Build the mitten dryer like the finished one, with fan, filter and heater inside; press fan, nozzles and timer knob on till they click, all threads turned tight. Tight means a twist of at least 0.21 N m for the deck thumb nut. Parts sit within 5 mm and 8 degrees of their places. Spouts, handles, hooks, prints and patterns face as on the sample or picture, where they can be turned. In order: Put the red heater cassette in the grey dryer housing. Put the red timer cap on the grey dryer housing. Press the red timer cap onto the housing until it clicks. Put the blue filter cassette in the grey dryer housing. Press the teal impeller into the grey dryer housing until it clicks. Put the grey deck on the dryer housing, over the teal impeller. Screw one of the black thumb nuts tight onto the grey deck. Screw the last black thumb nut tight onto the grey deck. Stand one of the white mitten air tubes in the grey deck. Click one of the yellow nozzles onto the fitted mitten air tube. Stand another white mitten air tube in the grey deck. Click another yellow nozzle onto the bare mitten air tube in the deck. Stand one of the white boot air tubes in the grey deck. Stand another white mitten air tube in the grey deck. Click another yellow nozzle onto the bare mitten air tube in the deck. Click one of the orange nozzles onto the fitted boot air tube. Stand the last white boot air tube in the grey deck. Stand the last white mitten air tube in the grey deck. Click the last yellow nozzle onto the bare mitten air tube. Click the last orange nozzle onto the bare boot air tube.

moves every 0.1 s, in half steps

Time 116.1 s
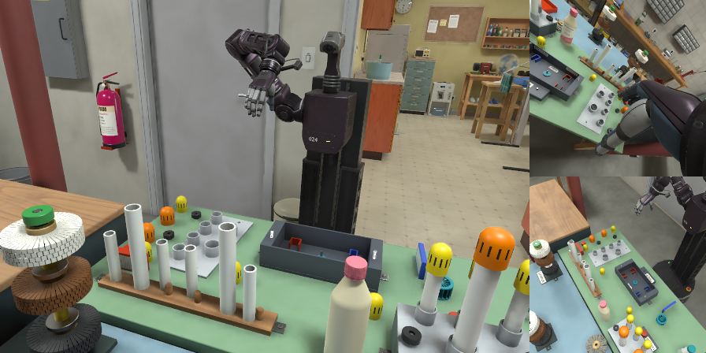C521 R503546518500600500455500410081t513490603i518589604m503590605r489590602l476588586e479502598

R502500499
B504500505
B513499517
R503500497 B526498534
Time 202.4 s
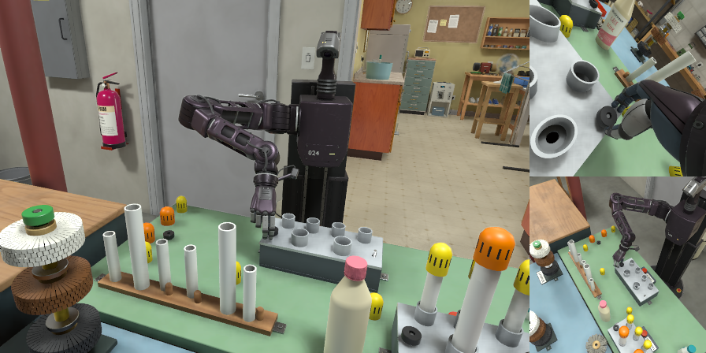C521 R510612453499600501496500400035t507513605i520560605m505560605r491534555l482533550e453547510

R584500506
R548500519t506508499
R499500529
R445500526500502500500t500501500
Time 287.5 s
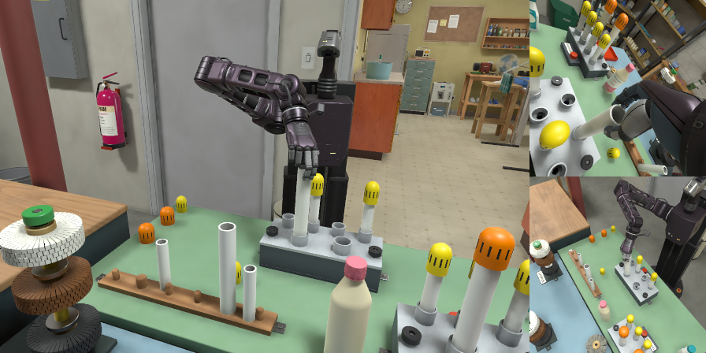C521 R528567446502600499523499403035t511515604i520561605m504562605r491536547l482535543e466520509

R502498501i500509500m501509500r500498505l500499504
R500480502t501496500m501505500r500499503l500498504
R498460499i500501500r500498505l500500502
R484444496r500499504l501499502e498484517
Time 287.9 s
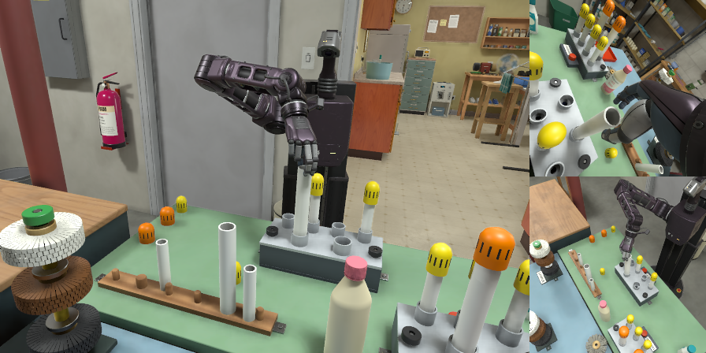C521 R527563446502600499523499403048t512509604i520569605m505569605r492534552l482533547e466519510

R473440490t500501500l501499502e494486518
R452448483l501499502e485498520
R434464477r500500501e477510516
R416486472e470524514
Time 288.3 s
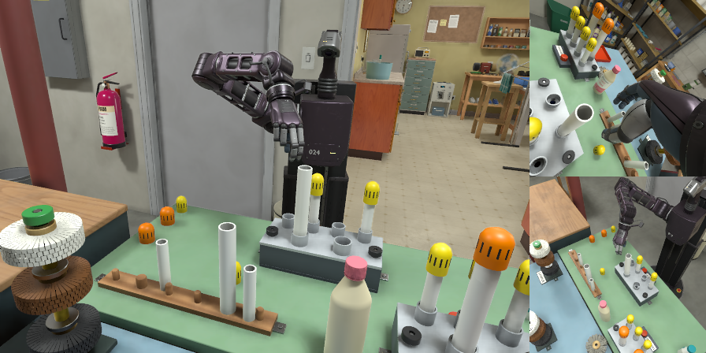C521 R516554442502600499523499403047t512510604i520569605m505569605r492534555l482532549e464518513

R405504466l500501501e468532512
R402528465500500502500e467540508
R405546466e467544508
R410558469e470544505
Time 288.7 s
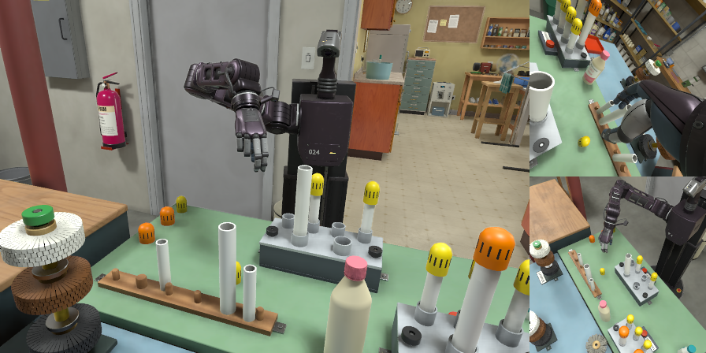C521 R497560435502600500523499403047t512510604i520569605m505569605r492534555l482533550e458525515

R412562469
R412564469
R412564469
R412564471500500502500
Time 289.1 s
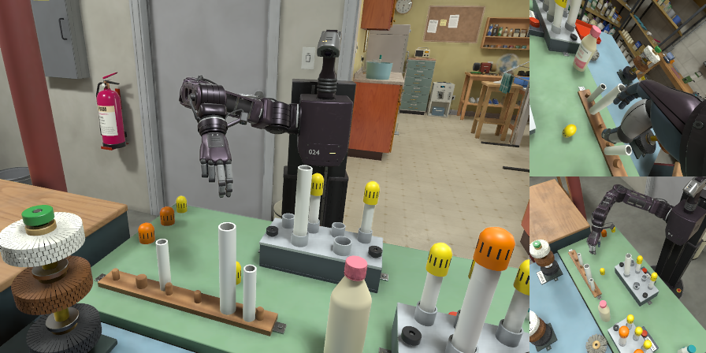C521 R479572429502600500523499403047t512510604i520569605m505569605r492534555l482533550e453535515

R412562469
R410562469
R412560469499500502500e505534478
R412562471
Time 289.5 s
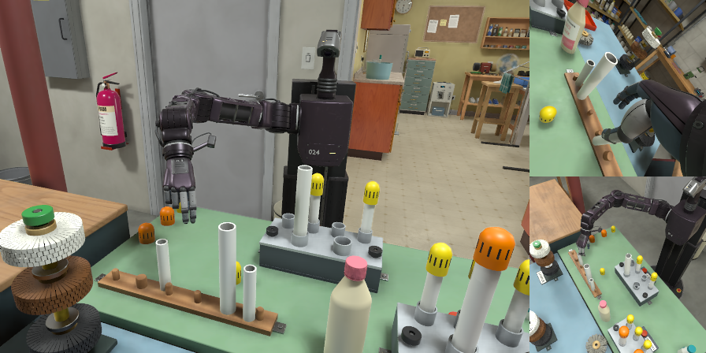C521 R461585423501600500524500403047t512510604i520569605m505569605r492534555l482533550e453543512

R418558471
R437554479
R457544486
R480524495
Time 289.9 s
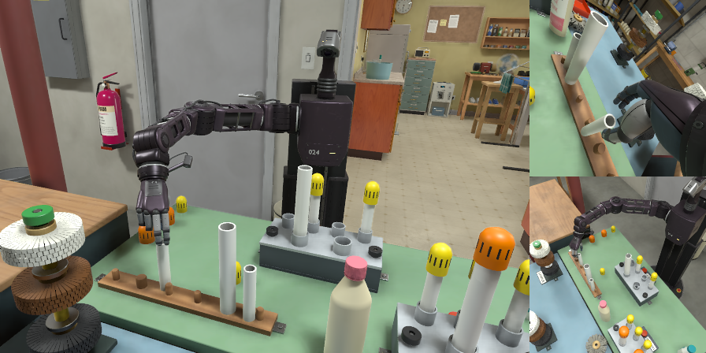C521 R449595418501600500524500403047t512510604i520569605m505569605r492534555l482533550e456550506

R494508500
hold
hold
hold
R502508501500500502500t500505500i500495500m500495500
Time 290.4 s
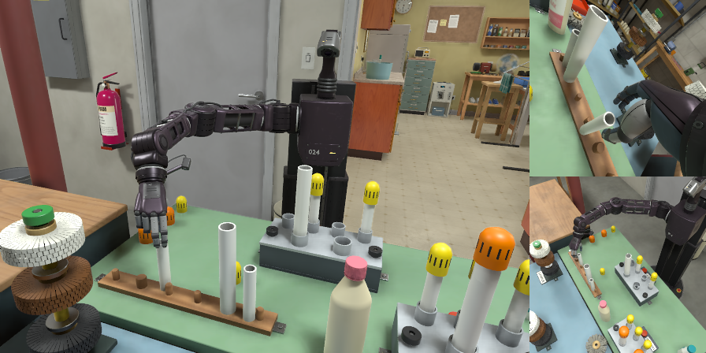C521 R449596418500600500524500403047t512510604i520569605m505569605r492534555l482533550e456551505

R502516501
R503520503t500505500i500495500m500495500
R503518503t500504500i500495500m500495500
R503516503t500504500i500495500m500495500
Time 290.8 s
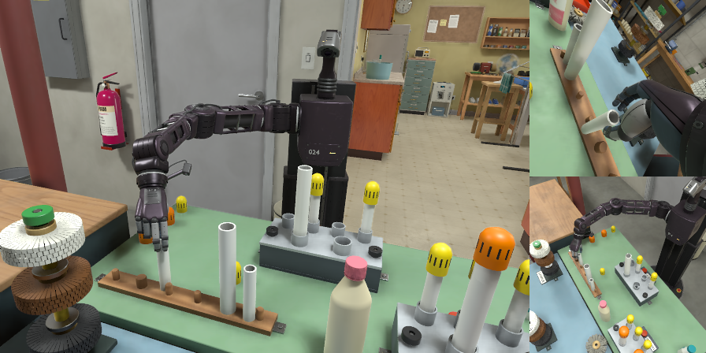C521 R449599418500600500524500403036t513515604i520563605m505563605r492534555l482533550e456552505

R502514501t500504500i500495500m500495500
Rt500504500i500495500m500495500
Rt500504500i500495500m500495500
Rt500504500i500495500m500495500
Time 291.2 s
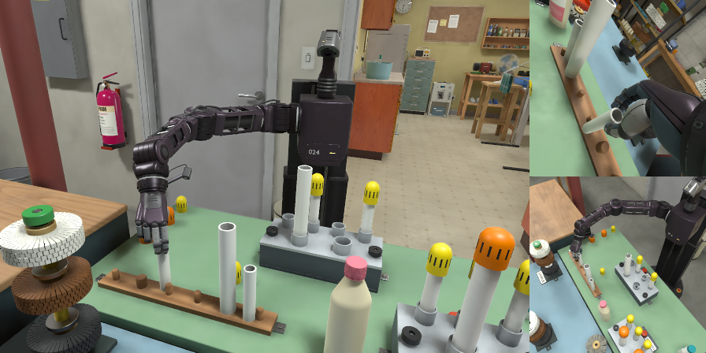C521 R449601418500600500524500403025t513519604i520557605m505556605r492534555l482533550e456554505

Rt500504500i500495500m500495500
Rt500499500i500495500m500497500
R503496503t500505499i500498499m500498499
R503480503t501514496i499495498m500495497r500500498l500500498
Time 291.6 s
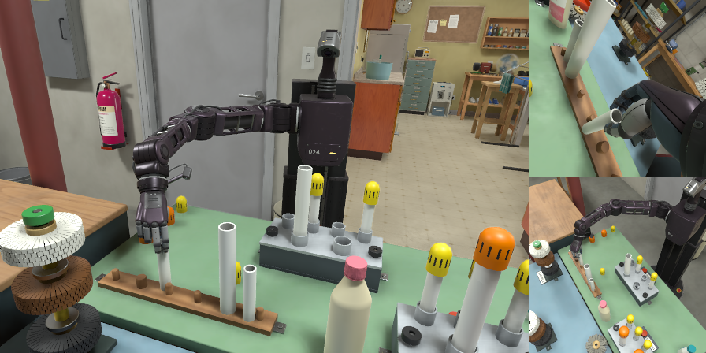C521 R449601418500600500524500403022t513519605i520553606m505553606r492534555l482533550e456553505

R503460503t502523493i499493497m500492496
R512440507t502522493i498491497m500491496r500500497l501500498
R522430515500498500500i498490497m499490496l501501498e493460520
R542420529500496500500m499489496r500500498
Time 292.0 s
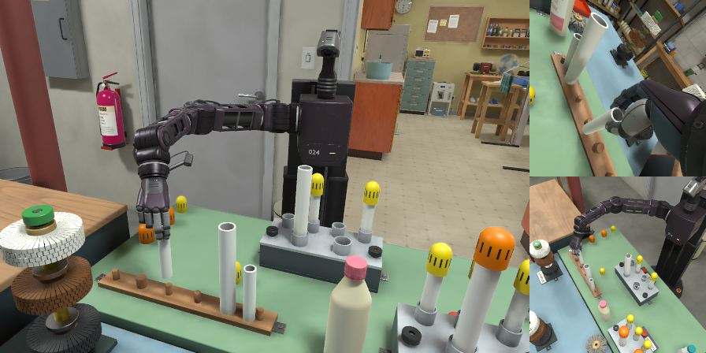C521 R450592419500600500524500403019t513522604i520554605m505554605r492534553l482533547e455548507

R558416541500492500500r500500498l500500498
R575422551500490500500r500500498l500500498
R582432556500488500500
R587448558500488500500r500500498l500500498
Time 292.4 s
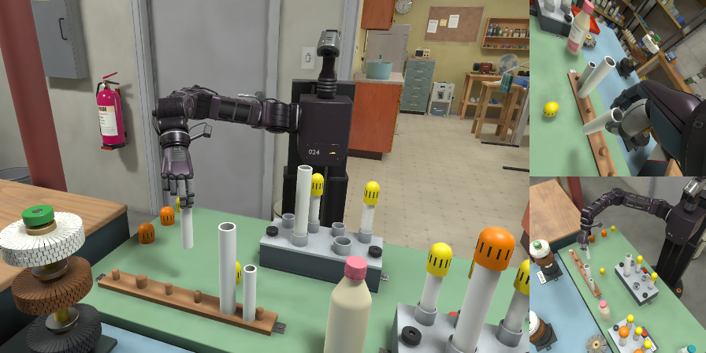C521 R463577428499600500530500404019t513522604i520553605m504553605r492534550l482534545e451541516

R594456563500488500500e484476541
R597468564502488500500e488478536
R599474566501486498500r500501498l500501499e491482529
R599480566501486498500
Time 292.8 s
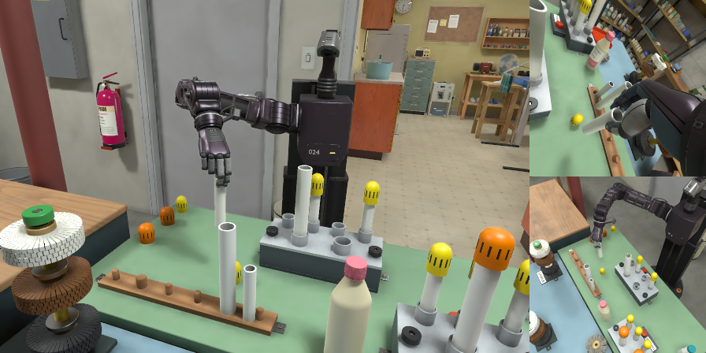C521 R481570440499600499537500407018t513522604i520553605m504553605r492534549l482534544e448536523

R600482568502486500500
R599488566502486500500
R601492565500486500500
R603500565500486498500r499501499e506484500
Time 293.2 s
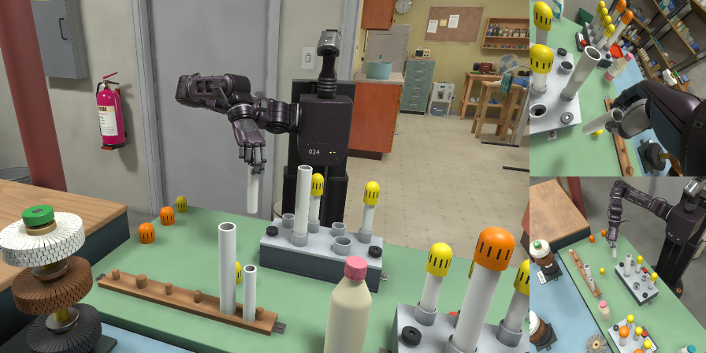C521 R500567453499600499546500411018t513522604i520553605m504553605r492535548l482535543e448534525

R601508565501486498500e511480495
R592524561502486500500e510484491
R580534554502488500500e513490484
R559540539e508498483
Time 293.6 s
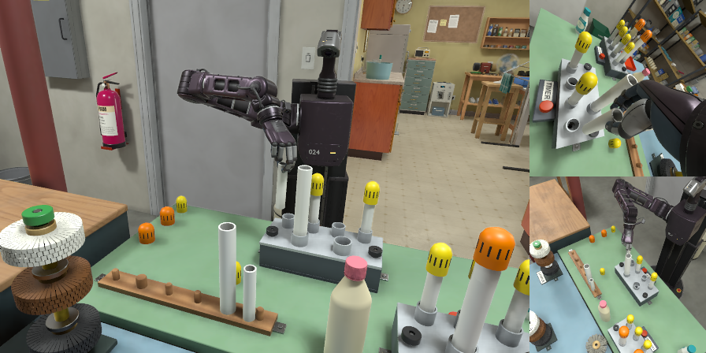C521 R518571465499600499553500415018t513522604i520553605m504553605r491535547l482535543e450530523

R536538522501496498500e505502488
R517526510e500506494
hold
hold
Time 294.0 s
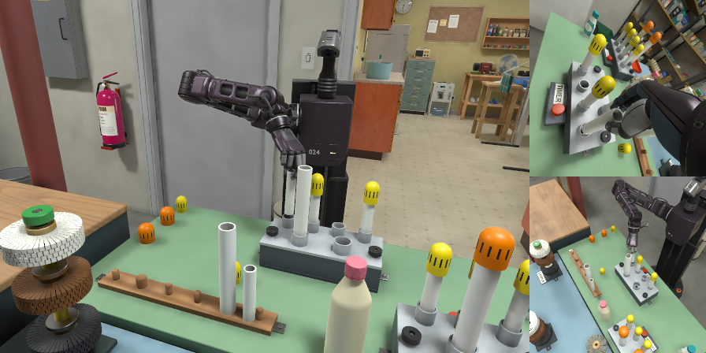C521 R522576468500600500555500416018t513522604i520553605m504553605r491535547l482535543e451531521

hold
R502502500
R502506500498500500500
R500510500496500499500
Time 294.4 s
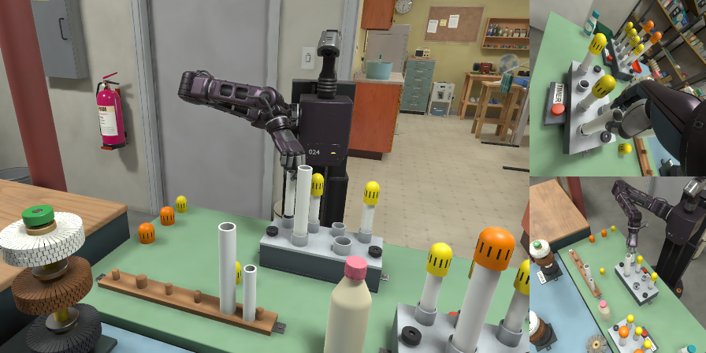C521 R522577468500600499555499416018t513522604i520553605m504553605r491535547l482535543e451531521

R500512502
R502510501
R502510501
R504512501t500520494i499489497r500501500
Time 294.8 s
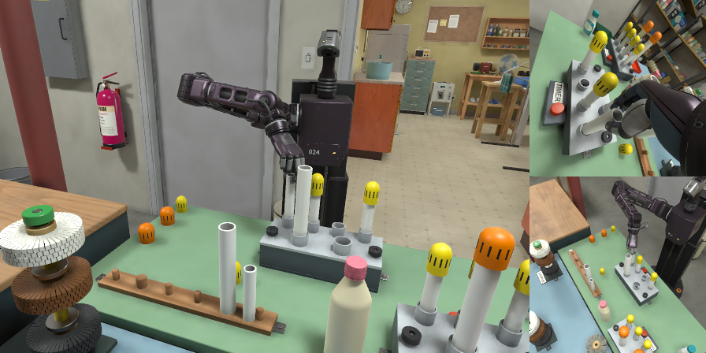C521 R522579468501600498555498416018t513522604i520553605m504553605r491535547l482535543e450532522

R502512501
R502514501
R502516500
R502518500
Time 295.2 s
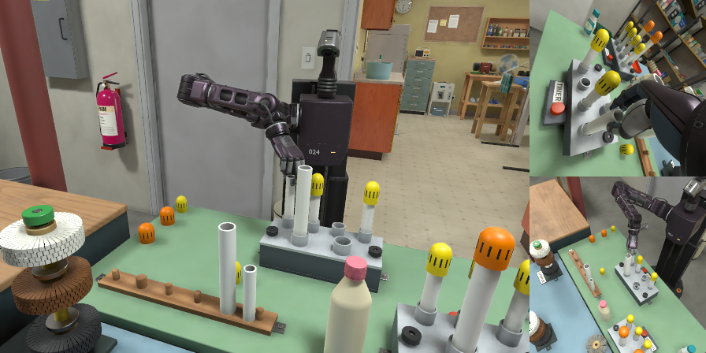C521 R522581468501600498555498416018t510522604i521552605m504553605r491536547l482535543e450533521

R500520500t504520494i498492497
R500522500
R501498498500500500500
R502494500
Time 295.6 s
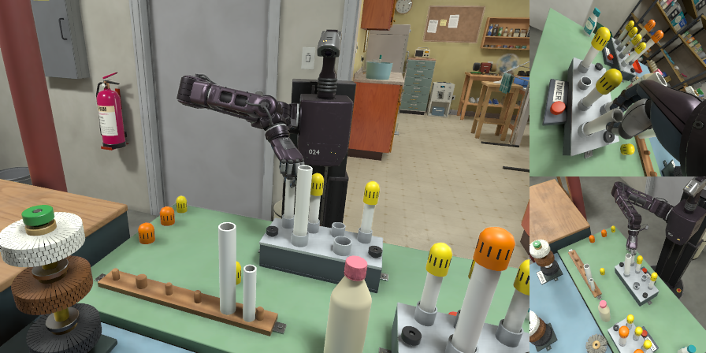C521 R522582468501600498555498416018t511522604i520552605m504553605r491536547l482535543e450534521

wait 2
R502496501
hold
Rt504524492i497488496m500488494
R502498501502500501500t505530487i497485494m500484492
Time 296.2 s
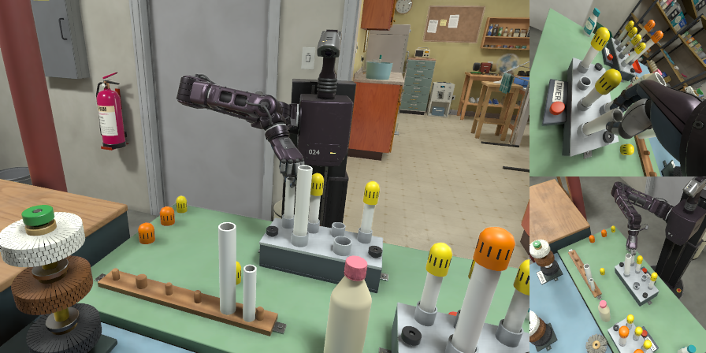C521 R522582468501600498555498416018t512522604i520553605m504553605r491536547l482535543e450534521

R502500501t505531487
R502504501500500500500t505533486i498483493m500483492
R502510501
R503514503
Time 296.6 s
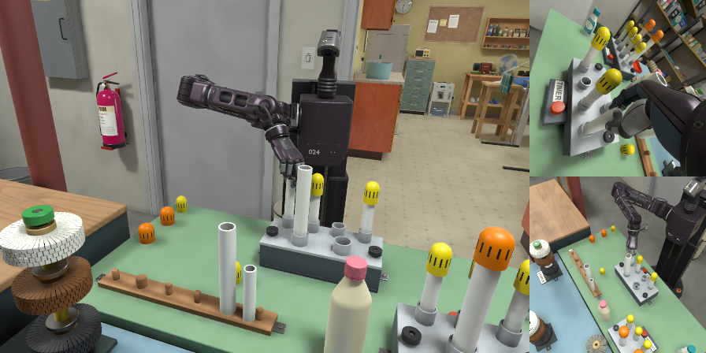C521 R522582468501600498555498416017t513523604i522551605m507553605r491536547l482535543e450534521

R502516501
R502520500500500502500
R502522500
R502524501
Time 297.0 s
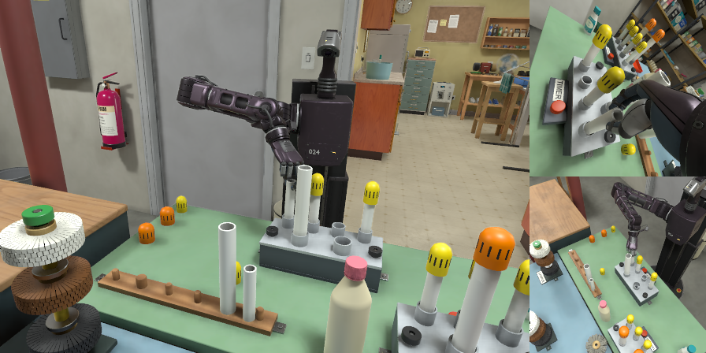C521 R522584468500600497555497416017t511522604i522551605m507553605r491536547l482535543e450535520

R502524501t507533486
R502524501
R502524501500500500500
R502520500
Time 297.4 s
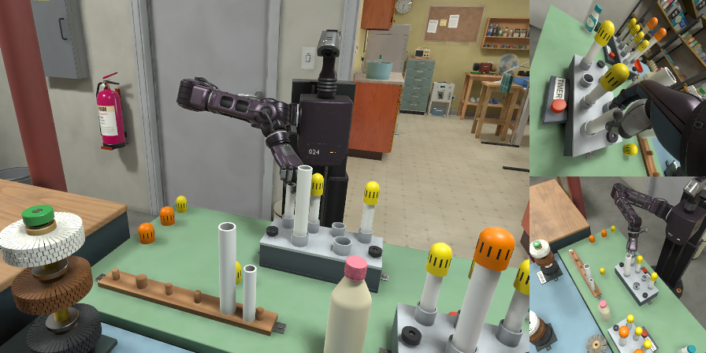C521 R522587468500600496555497417017t512522604i522551605m507553605r491536547l482535543e450536520

hold
Rt507533485m497483492
hold
hold
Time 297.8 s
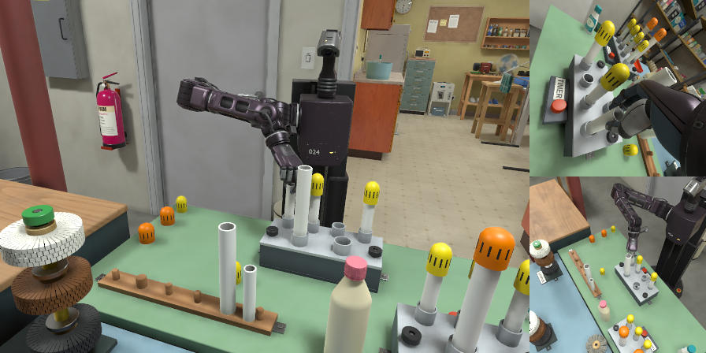C521 R522587468500600496555497417016t513523604i522551605m504553605r491536547l482535543e450536520

R500508500t504518495i497492498m500491497
R500504500t500499500i500499500m501499500
R500502500t500497500i500502500m502502500
Rt500496500i501504500m501504500
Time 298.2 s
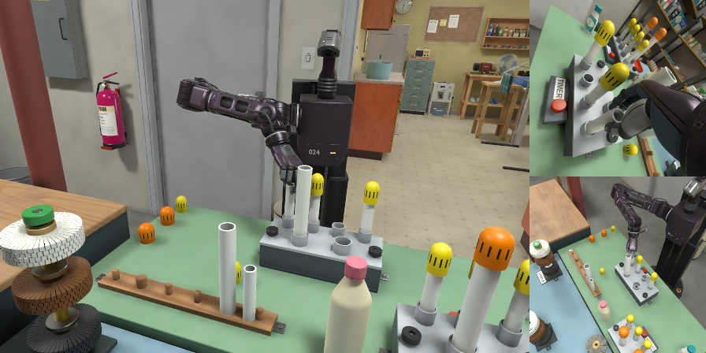C521 R522587468500600497555497417021t513520604i522552605m505554605r491536547l482535543e450536520

Rt500491500i501512500m502511500r500500501l500500501
R502498501t500483499i500522499m501521499r500500503l500499503
R500478502t500487500i499517500m500516500r500499503
R495458505t500493500i497509500m499509500r500498505l501499504
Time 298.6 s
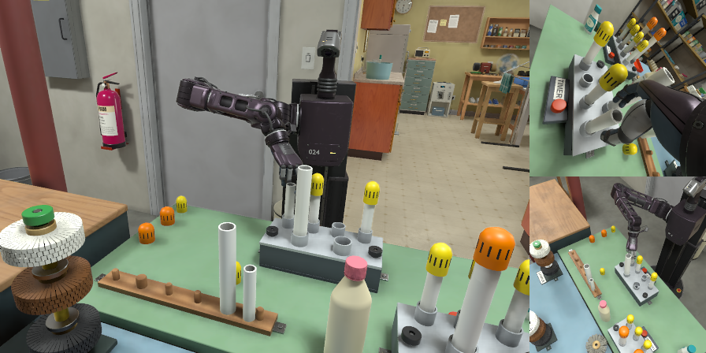C521 R522585468500600497555497416054t513506604i522572605m506573605r491535550l482534546e450536520

R483444513t500499500m499501500r500498504l501499503
R469444522t500501500r500500503l501499503
R447454536r500500502e470510568
R429470547r500500502
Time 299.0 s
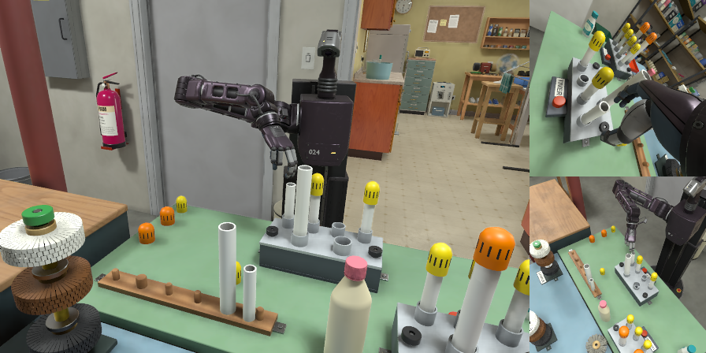C521 R514575473500600497555497416054t513506604i520572605m505573605r491534554l482533549e446535529

R413490555l500500501
R404504561502500501500
R402518562
R404526561
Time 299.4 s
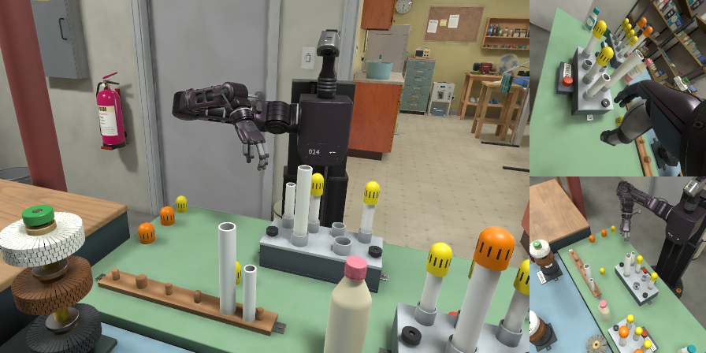C521 R495576484501600497555497416054t513506604i520572605m505573605r491534555l482533550e438550548

R404532561
R404534561502500501500
R404538559
R405542557e524558597
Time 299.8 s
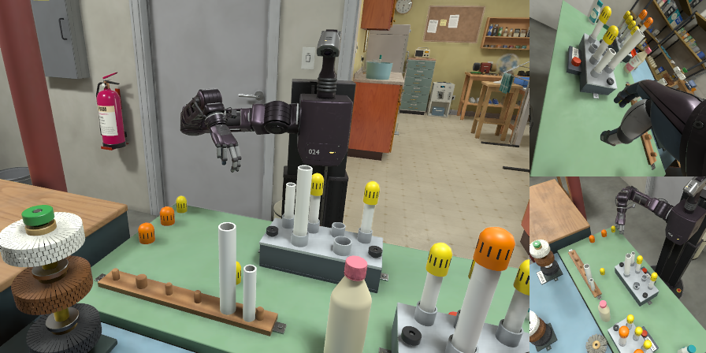C521 R476583496501600497555497416054t513506604i520572605m505573605r491534555l482533550e439568568

R407548557502500501500e530532594
R409554556e532508595
R413560555e534494584
R416566552503500503500e531480575
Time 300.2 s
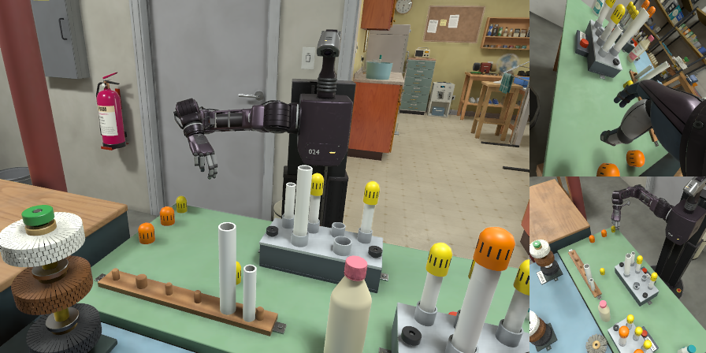C521 R458594507501600499555498417054t513506604i520572605m505573605r491534555l482533550e445572586

R420570549e525466560
R421572547e521456548
R423572546e517470535
R428570543
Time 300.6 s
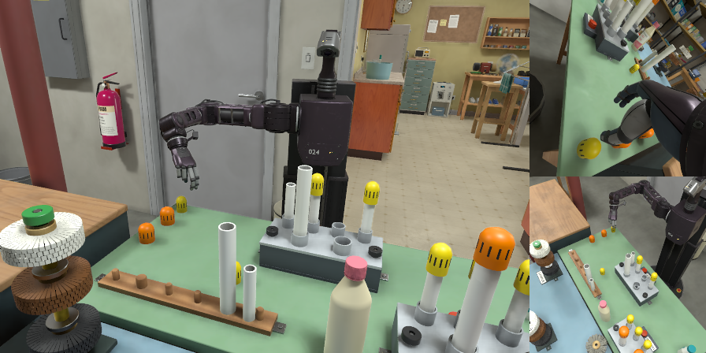C521 R442608517500600499555499417054t513506604i520572605m505573605r491534555l482533550e450565597

R443562535
R462548522
R482528511
hold
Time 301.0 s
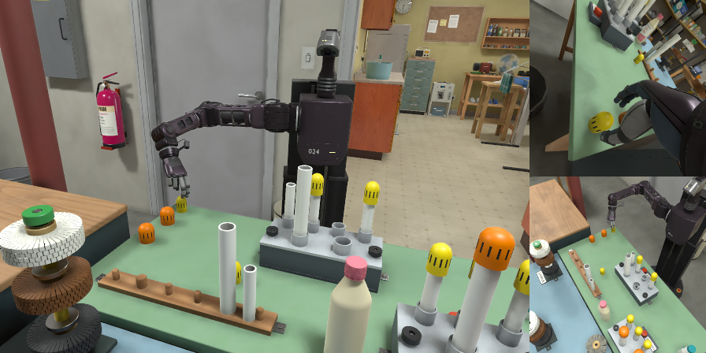C521 R435616522500600499555499417054t513506604i520572605m505573605r491534555l482533550e451567598

hold
R503498497
hold
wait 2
R503500495
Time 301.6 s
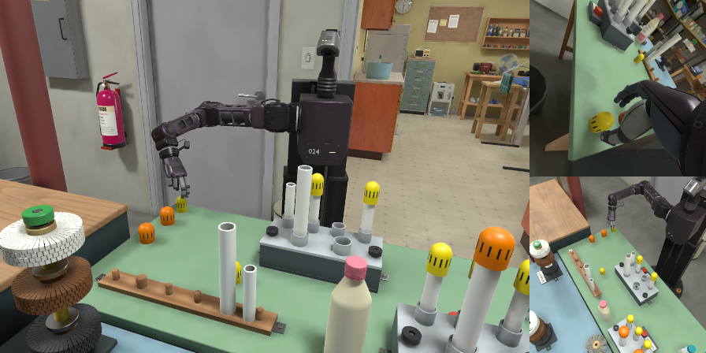C521 R435616521500600499555500417054t513506604i520572605m505573605r491534555l482533550e451567598

R502500493
hold
hold
hold
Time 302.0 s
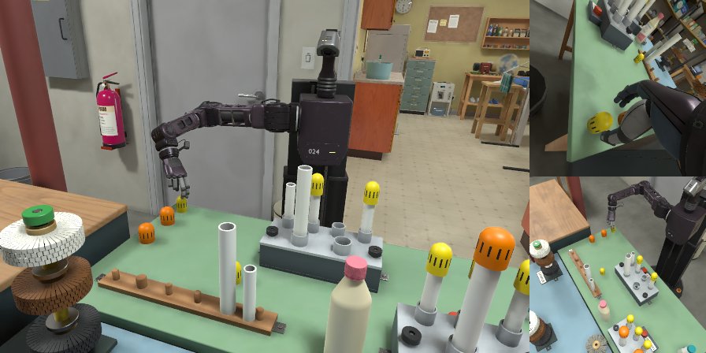C521 R435616521500600499555500417054t513506604i520572605m505573605r491534555l482533550e451567597

R504520499t500505500i500495500m500495500e500514500
R504540499e500518498
R502546500502500500500t500505500i500495500m500495500e500516498
R502536500t500505500i500495500m500495500
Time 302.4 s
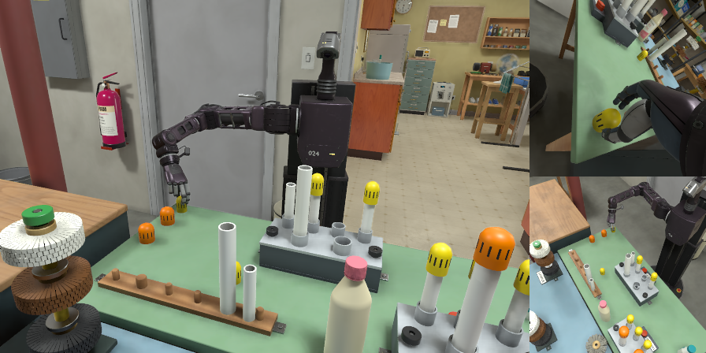C521 R435623521500600500555500417044t513511604i520567605m505568605r491534555l482533550e450569597

R502522500t500504500i500495500m500495500
Rt500504500i500495500m500495500
Rt500504500i500495500m500495500
Rt500504500i500495500m500495500
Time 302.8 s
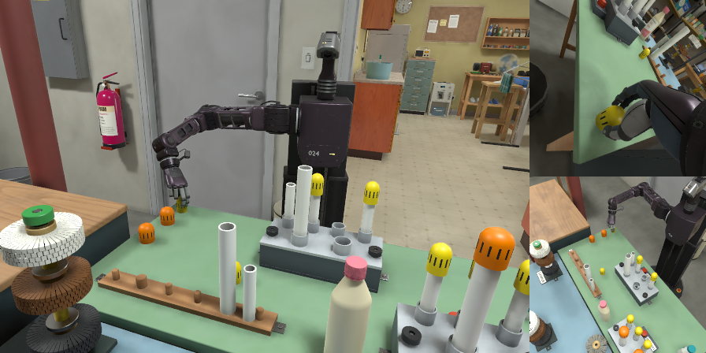C521 R435625521500600500555500417033t513515604i520561605m505561605r491534555l482533550e450570597

Rt500504500i500495500m500495500
R503498497t500499500i499500500m500495500
R509480496t500506499i499498499m500498499
R516460490t501513498i499495499m500496499r500500498l500500498
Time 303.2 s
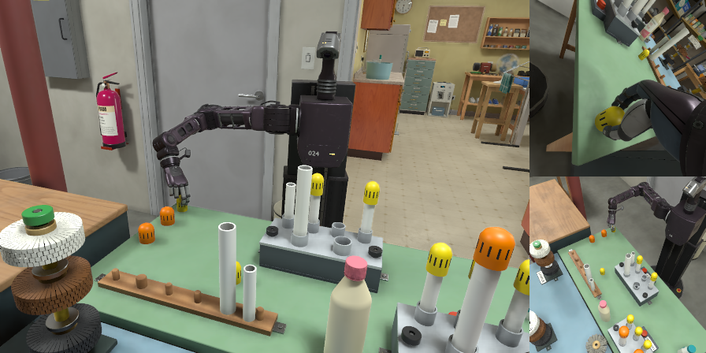C521 R436623521500600500555500417032t513515605i519559605m505559605r491534555l482533550e450569597

R534436479t501519496i500492499m500495498l501500498
R553422466t501517496i500492498m500493497r500500498
R571418455t501517496i499490498m500491497r500500498l501501498
R578422451r500500498e486488479
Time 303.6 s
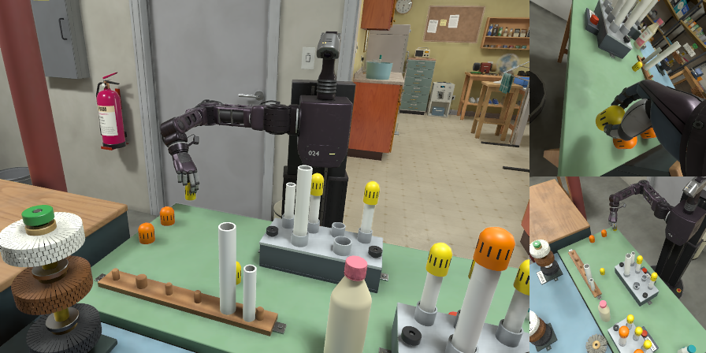C521 R447608514499600500555501417029t513518604i520559605m505559605r492534552l483533547e449565596

R582426448r500500498l500500498
R582428448r500500498l500500498
R584432448
R586434447t502517496r500500498l500500498
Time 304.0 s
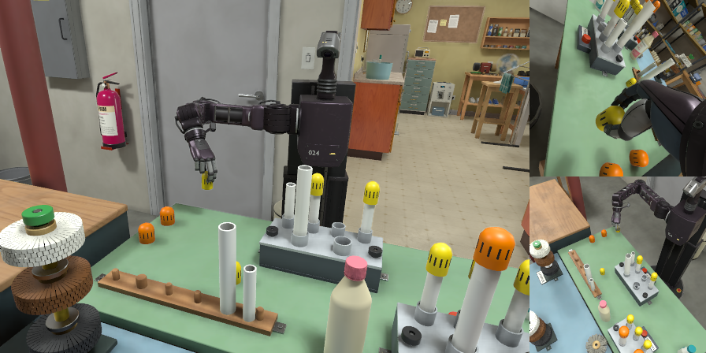C521 R462594504499600500555501417029t513517604i520559605m506559605r492534550l482533545e445563588

R589436444
R591442444r500501498l500501498
R592446442
R594450441
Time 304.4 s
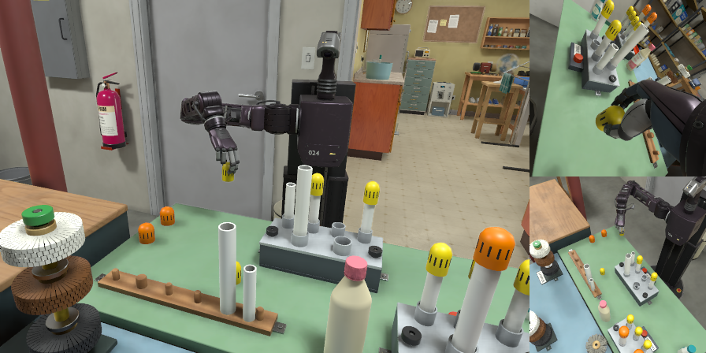C521 R480583493499600500555501417029t513517604i520559605m506559605r492535548l482534543e439559571

R596454441
R596458441r500501499l500501499
R598458440500500500500
R598462440e524470366
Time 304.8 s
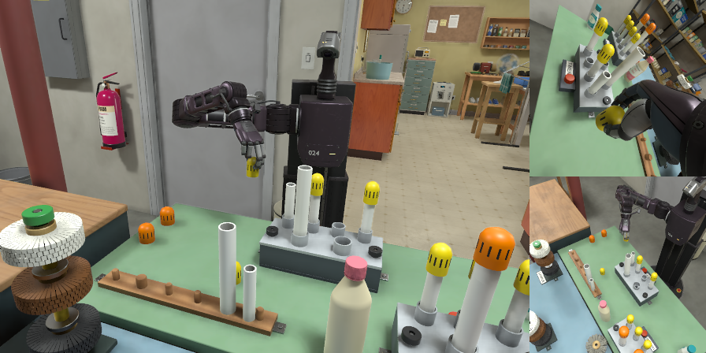C521 R499574482499600501555501417029t513517604i520559605m506559605r492536547l482535542e438555545

R601466442e533458378
R599472442e543442394
R592482448e544440415
R577496456e541454434
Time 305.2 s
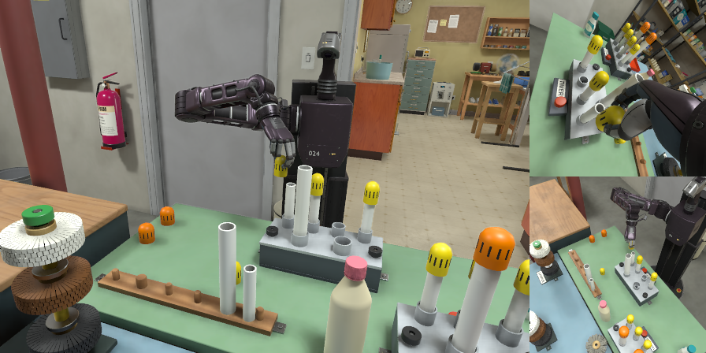C521 R517570471499600501555501417029t513517604i520559605m506559605r492536547l482535542e446545522

R552512470e527480458
R529522482
R511518493
hold
